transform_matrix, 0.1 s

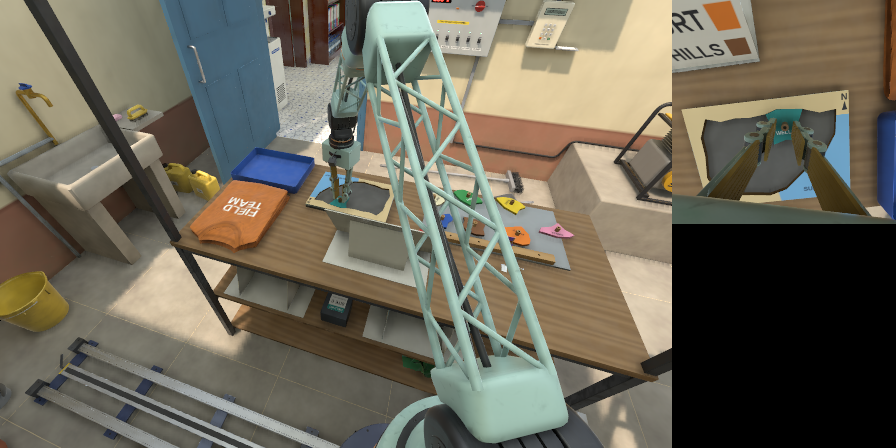R 936 -107 61, 0 0 -100, 78 63 0, 32. Base. Camera 58 186 825, 67 -21 -71, -30 -95 0
matrix: -0.627 0.779 0.002 0.936 0.779 0.627 -0.001 -0.107 -0.002 0.001 -1.000 0.061; gripper: 0.032
base: 0.000 0.000 0.000

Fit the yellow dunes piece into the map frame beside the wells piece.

matrix: -0.634 0.774 0.002 0.929 0.774 0.634 -0.001 -0.130 -0.002 0.001 -1.000 0.101
